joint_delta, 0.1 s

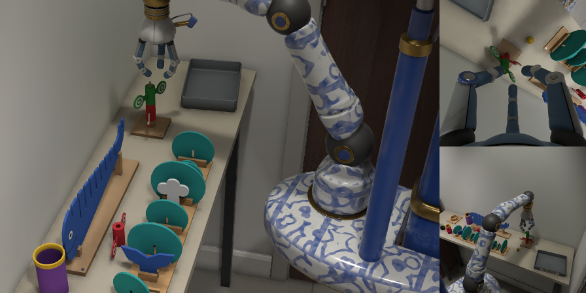R joints -3 25 -3 68 1 87 -109, 561 8 190, -1 0 -100, -33 94 0, 36, tips 0 -26 146, 23 13 147, -23 13 146. Torso joints 468. Base. Camera -233 1362 1135, 33 -73 -60, -90 -44 3

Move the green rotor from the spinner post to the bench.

R506545502469502484495501t500500500i500500500m500500500 B500500500
